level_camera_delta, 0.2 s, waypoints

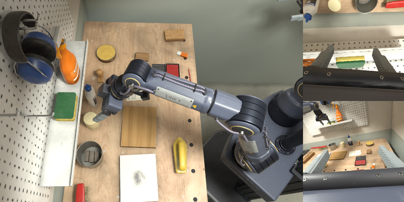R 582 780 771, -99 7 -15, -14 14 98, 110. L -139 804 337, -57 82 -8, -4 -12 -99, 85. Camera 1188, 4 91 41, 100 -4 0

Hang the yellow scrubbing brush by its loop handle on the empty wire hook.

R500500500500500500500 L549535493484504484496
